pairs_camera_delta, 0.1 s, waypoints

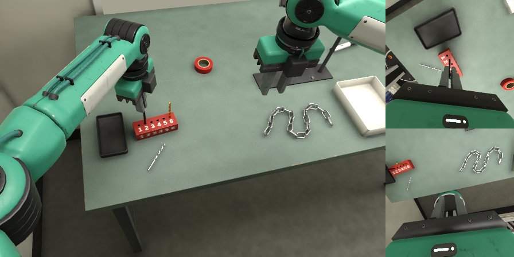R 169 -87 618, -6 55 83, 98 -14 16, 26. L -132 -59 752, 0 56 83, 31 -78 54, 6. Camera 715, 6 -55 -83

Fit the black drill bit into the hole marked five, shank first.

R: position x=+0 y=+0 z=+0 rotation rx=+0.1 ry=-0.3 rz=-0.4 | L: position x=+12 y=-11 z=-11 rotation rx=-0.4 ry=+0.0 rz=+0.5 grip=-6
